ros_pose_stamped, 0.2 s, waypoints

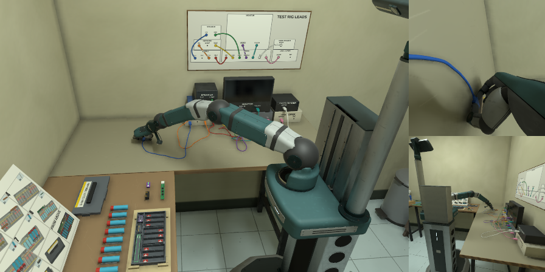R 643 -579 820, -5 -59 -81, 99 -11 3, 4, tips 17 32 106, 18 60 108, 7 44 68. Base. Camera 481 767 1633, -10 -85 -51, -99 11 2
pose: {position: {x: 0.6435, y: -0.5791, z: 0.8204}, orientation: {x: 0.712, y: 0.630, z: -0.222, w: 0.215}}
gripper: {position: 0.0043}
thumb: {thumb_x: 0.0175, thumb_y: 0.0322, thumb_z: 0.1059}
index: {index_x: 0.0181, index_y: 0.0596, index_z: 0.1077}
middle: {middle_x: 0.0065, middle_y: 0.0435, middle_z: 0.0684}
base: {forward: 0.0000, left: 0.0000, turn_left: 0.000}

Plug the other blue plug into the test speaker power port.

pose: {position: {x: 0.6362, y: -0.5745, z: 0.8199}, orientation: {x: 0.690, y: 0.638, z: -0.240, w: 0.242}}
gripper: {position: 0.0019}
thumb: {thumb_x: 0.0176, thumb_y: 0.0330, thumb_z: 0.1055}
index: {index_x: 0.0186, index_y: 0.0569, index_z: 0.1066}
middle: {middle_x: 0.0065, middle_y: 0.0435, middle_z: 0.0675}
